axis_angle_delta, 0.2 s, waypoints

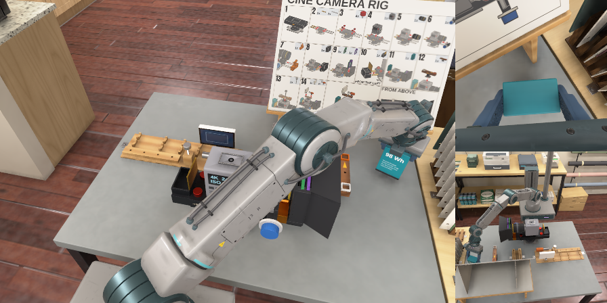R 657 -510 109, 45 -21 -87, -43 -90 0, 71. Base. Camera -112 -196 795, 68 18 -71, 23 -97 -2

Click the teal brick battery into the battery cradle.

position: -1.0 2.4 5.3; rotation: -0.03 -0.07 1.00 6.5; gripper: 6.1
base: 0.0 0.0 0.0
